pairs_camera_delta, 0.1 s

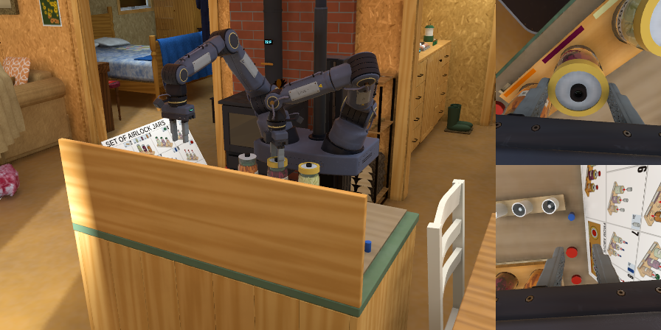R -235 -93 1793, 4 94 35, -85 -15 50, 36. L 106 -16 1854, 4 94 35, 26 33 -91, 72. Base. Camera 783, -3 -94 -35

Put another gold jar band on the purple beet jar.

R: position x=+0 y=+0 z=+0 | L: position x=+0 y=+0 z=+0 rotation rx=+0.2 ry=-0.1 rz=+0.2 grip=+12
